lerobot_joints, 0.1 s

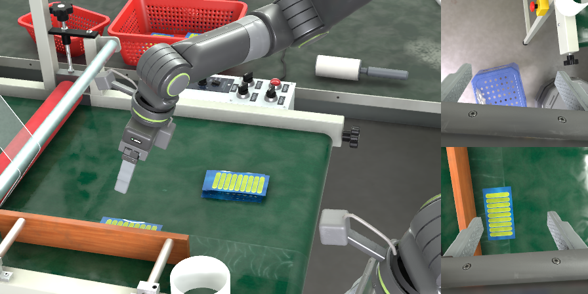R joints 4 47 87 30 -81 -124, 458 -569 886, 19 -28 -94, -83 -56 0, 85. L joints 41 -13 83 17 -105 136, 595 -24 1025, 15 -45 -88, -92 -38 3, 110. Torso joints 822. Camera 1011 269 1622, -55 -61 -57, -73 68 -2
{"right_j1.pos": 4.5, "right_j2.pos": 46.8, "right_j3.pos": 87.4, "right_j4.pos": 30.1, "right_j5.pos": -81.1, "right_j6.pos": -123.8, "right_grip.pos": 77, "left_j1.pos": 41.0, "left_j2.pos": -12.9, "left_j3.pos": 82.8, "left_j4.pos": 16.6, "left_j5.pos": -104.8, "left_j6.pos": 136.2, "left_grip.pos": 100, "t1.pos": 822.1}

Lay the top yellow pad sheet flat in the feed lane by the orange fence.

{"done": true}
